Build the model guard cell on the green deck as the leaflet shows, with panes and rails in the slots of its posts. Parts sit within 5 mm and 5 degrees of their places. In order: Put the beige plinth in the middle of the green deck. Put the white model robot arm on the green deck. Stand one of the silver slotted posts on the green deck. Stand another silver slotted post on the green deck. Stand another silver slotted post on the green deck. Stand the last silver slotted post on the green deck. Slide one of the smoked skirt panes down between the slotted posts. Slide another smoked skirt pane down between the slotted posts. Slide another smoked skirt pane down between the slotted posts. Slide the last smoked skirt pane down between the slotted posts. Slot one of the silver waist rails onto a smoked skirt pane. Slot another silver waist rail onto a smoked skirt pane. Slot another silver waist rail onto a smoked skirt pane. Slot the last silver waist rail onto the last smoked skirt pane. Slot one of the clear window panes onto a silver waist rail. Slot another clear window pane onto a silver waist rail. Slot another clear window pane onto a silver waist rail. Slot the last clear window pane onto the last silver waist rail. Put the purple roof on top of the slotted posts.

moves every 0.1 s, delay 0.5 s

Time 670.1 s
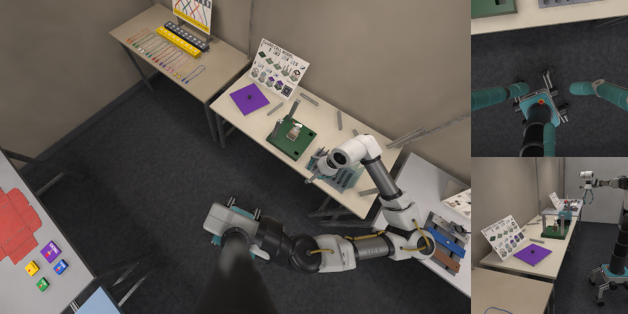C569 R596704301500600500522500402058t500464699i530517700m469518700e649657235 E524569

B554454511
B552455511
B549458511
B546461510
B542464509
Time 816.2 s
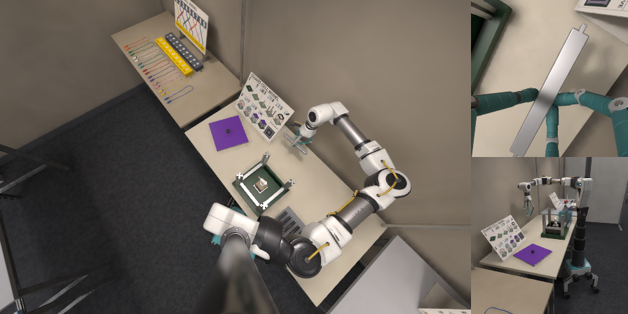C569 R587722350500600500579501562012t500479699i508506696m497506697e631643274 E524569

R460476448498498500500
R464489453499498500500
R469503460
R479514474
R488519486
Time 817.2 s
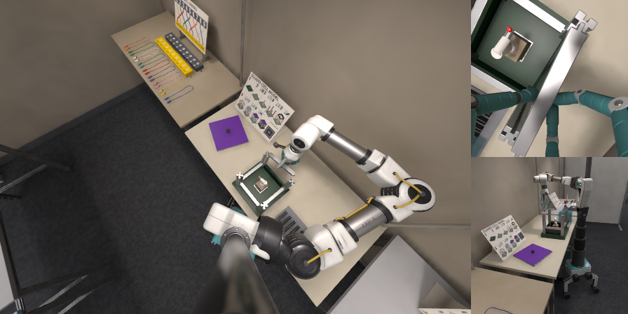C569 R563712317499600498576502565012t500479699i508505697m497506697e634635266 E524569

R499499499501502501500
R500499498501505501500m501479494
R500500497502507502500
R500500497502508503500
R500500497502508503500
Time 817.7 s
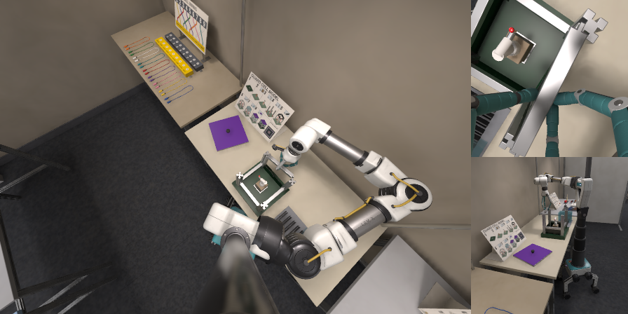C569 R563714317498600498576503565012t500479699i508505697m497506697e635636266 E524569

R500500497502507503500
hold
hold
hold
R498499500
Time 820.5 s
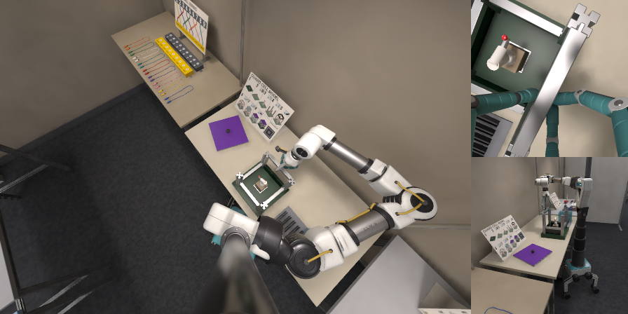C569 R563715316492600504583504556012t500479699i508505697m497506697e638638259 E524569

R499501500499500499500
R499504500498501499500
R498506501497501498500
R498506500496501498500
R498505500
R498504500
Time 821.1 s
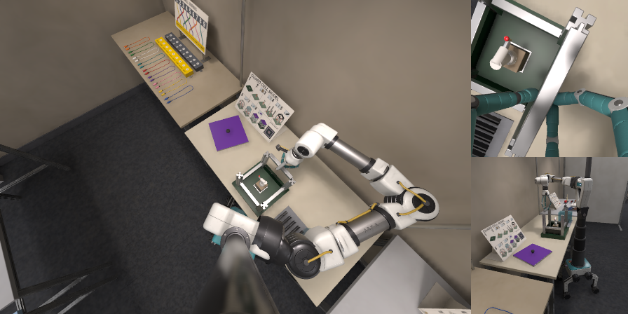C569 R563714316492600504583504556012t500479699i508505697m497506697e638638260 E524569

R498504500t500529489i496484495m501479495
R498505499
R498506499
R498507499
hold
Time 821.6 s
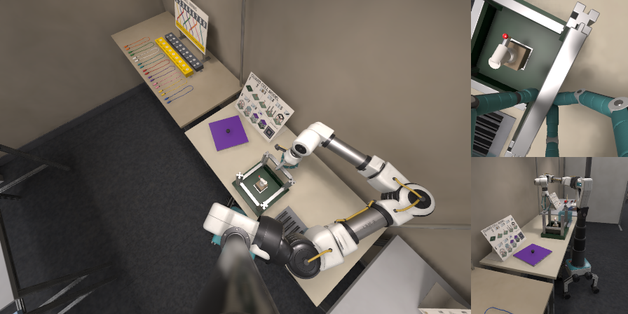C569 R563716316494600500584505555012t500479699i508505697m497506697e637638263 E524569

hold
hold
hold
R499510499
R499523499
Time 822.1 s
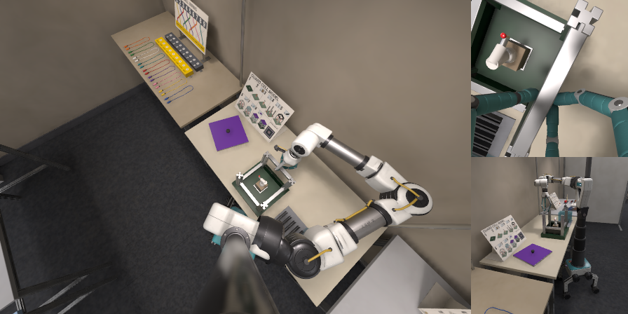C569 R563719316494600500584505555012t500479699i508505697m497506697e637640263 E524569

R499541499e502518500
R499554500
R499563500
R499566500
R499561499
R499551499
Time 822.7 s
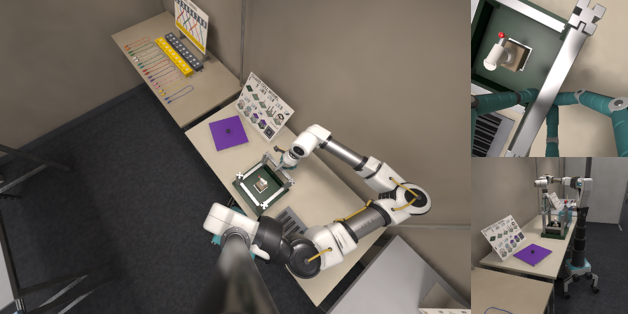C569 R563725316494600500584505555012t500479699i508505697m497506697e637643264 E524569

R498538499e498518502
R498527499e499511501
R498515499
hold
hold
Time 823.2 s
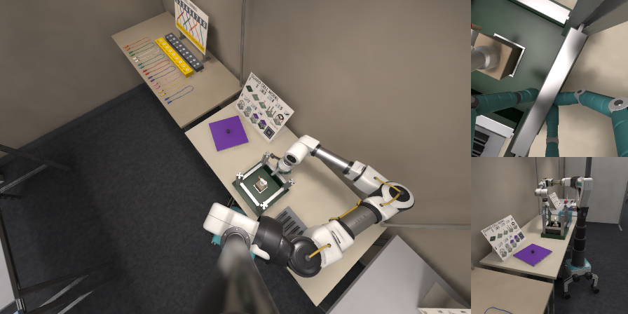C569 R563748316494600499584505555012t500479699i508505697m497506697e636655266 E524569

hold
R499500500t500515495i498493498m502493498
R499499500t500500501i500500501m500500501
R499494500t500499500i501500500m499500500
R499486500t500498500i502500500m498500500
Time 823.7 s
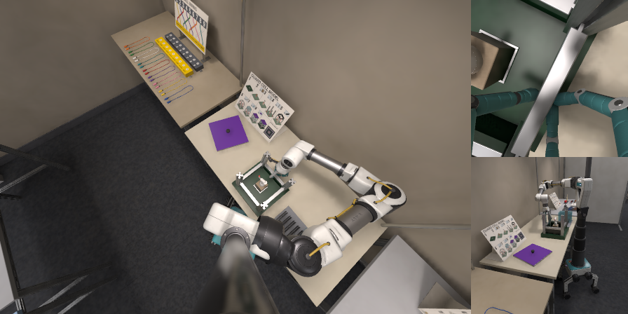C569 R563756316494600500584505555012t500479699i508505696m497506697e635657267 E524569

R498474500t500499499i502500499m497500499
R498461500t500498500i503501500m497501500
R498447499t500492500i511506501m485506501
R499436499t500493500i512507502m483507502
R499428499t500497500i510506502m485505502e504465489
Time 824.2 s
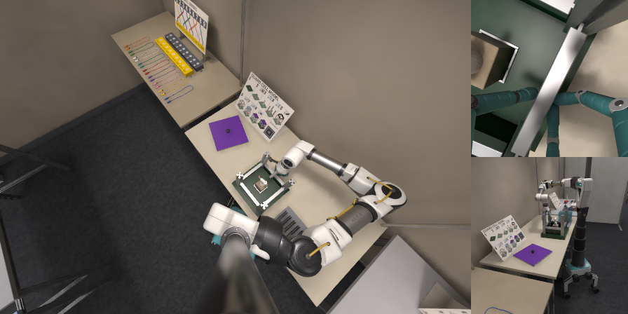C569 R563754316494600500584505555017t500476699i510507697m496507697e635656267 E524569

R499425499t500502500i505503502
R498428499t500503500
R498434499m498500500
R498447499i501500500
R498460499
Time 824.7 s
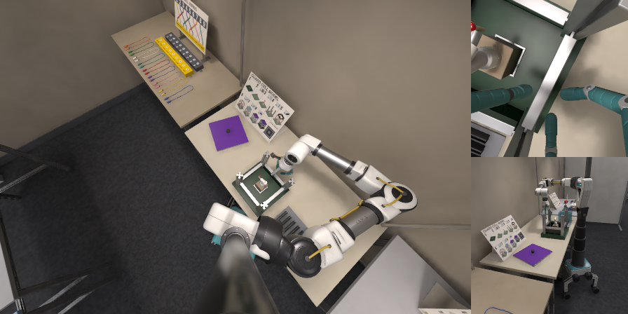C569 R563732317494600500584505555042t500469699i522513699m478514699e637647264 E524569

R498476500
R498487500
hold
hold
hold
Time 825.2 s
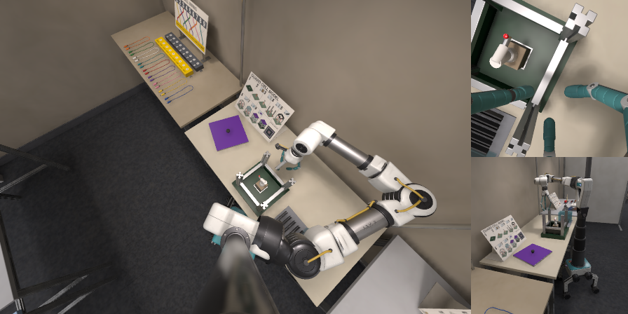C569 R563711316494600500584505555044t500472699i524514700m475514699e637636262 E524569

hold
B497499498
B487495490
B472489480
B459484470
B450480463
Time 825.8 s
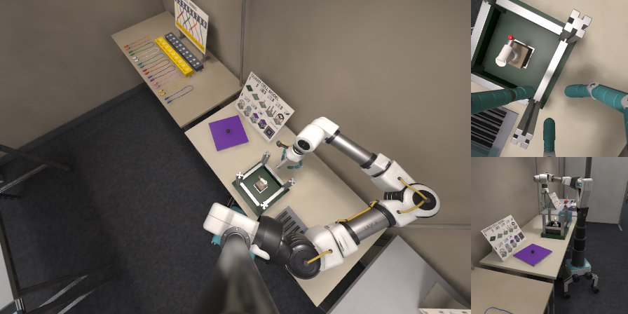C569 R563707316494600500584505555044t500472699i525514699m475514699e636635262 E524569

R501499496501500500500 B446478460
B446479461
R498500501 B451482464
B460486471
B474491480
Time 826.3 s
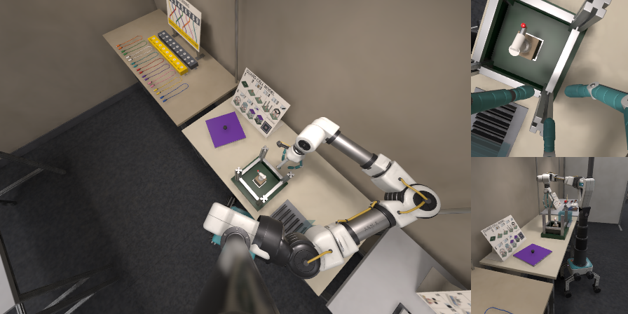C569 R565707315494600500584505554044t500472699i525514699m475514699e639635254 E524569

B488496491
hold
hold
hold
hold
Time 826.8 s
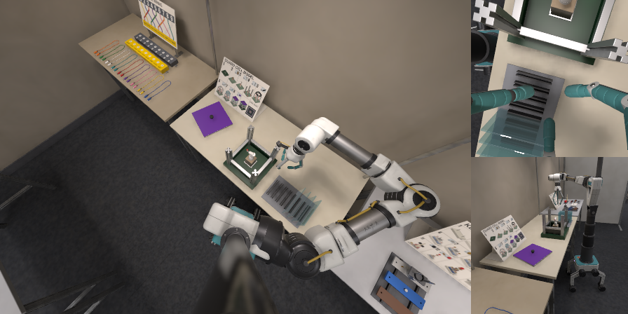C568 R562707318494600501584505555044t500472699i525514699m475514699e634635266 E524569

hold
hold
hold
hold
hold
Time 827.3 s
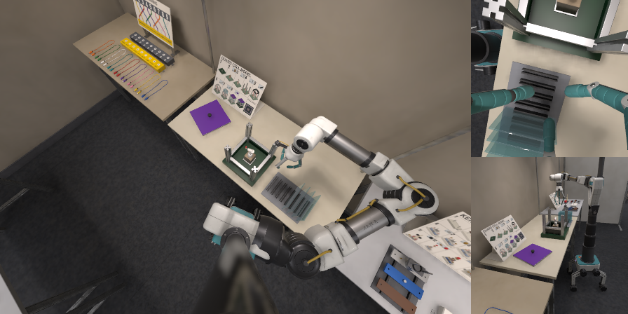C569 R563708317495600500584505555044t500472699i525514699m475514699e636635262 E524569

R501502496500504500500t500498500i501501500m499501500
R504506493500508500500
R508511487499513499500
R510515483499517499500
R512518480499521499500
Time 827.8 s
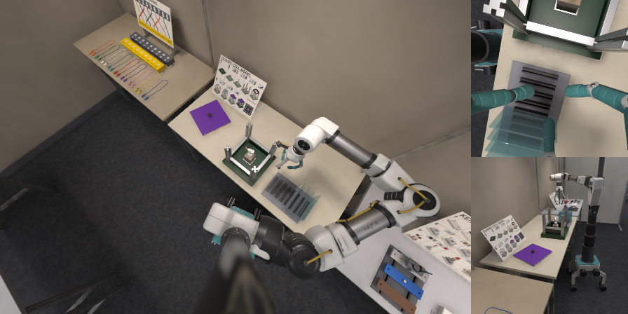C569 R563708316494600500584505555044t500472699i525514699m475514699e636635262 E524569

R514520478499523499500
R515520477499524499500
R515520477499524498500
R516521477499524498500
R516521477499525498500e509510469
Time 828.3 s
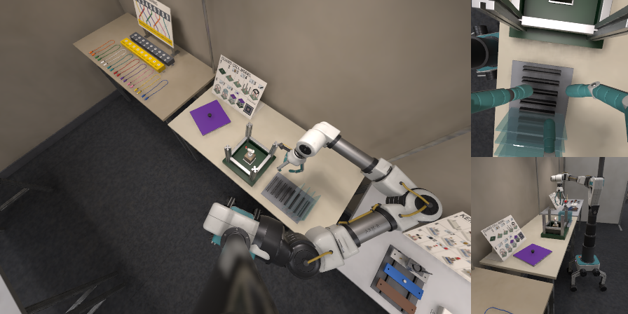C569 R567713311495600500593504536047t500470699i525515700m474515699e639637257 E524569

R516521476499525499500e509508465
R515521477499525499500
R515521476499525499500
R515521477499524498500
R516521477499524498500
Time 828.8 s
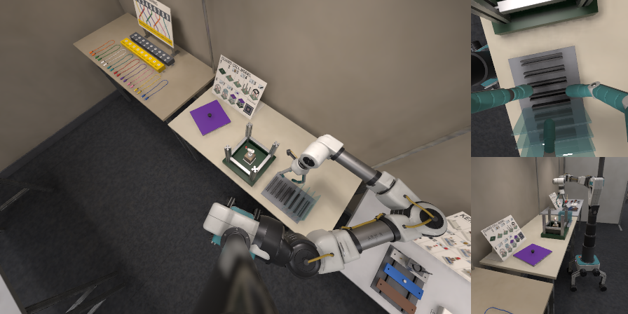C569 R573721303497600500600503507047t500470699i525515700m474515699e643641246 E524569

R516521477500524498500
R515521476500525499500
R515520477500525499500
R514519479500523499500
R513517481500520499500
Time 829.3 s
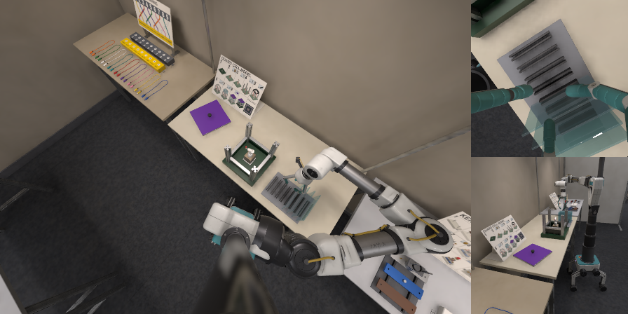C569 R581730293498600500595501470047t500470699i525515700m474515699e645645235 E524569

R510514484500516499500
R507510488500512499500
hold
R500502497500504499500
R499500499
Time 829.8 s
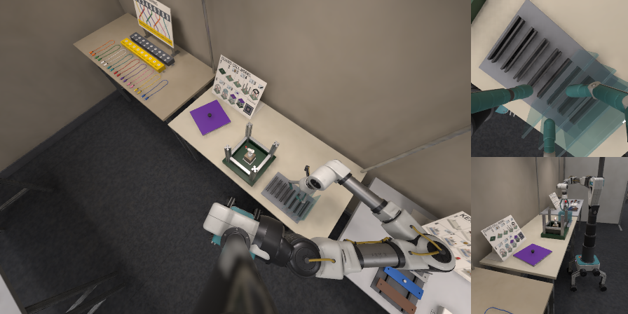C569 R587738286499600500582501443047t500470699i525515700m474515699e646649222 E524569

hold
hold
R498507500t500502500i498498500m502499500
R498515501t500504500i496497500m504498500
R498523501t500504500i496497500
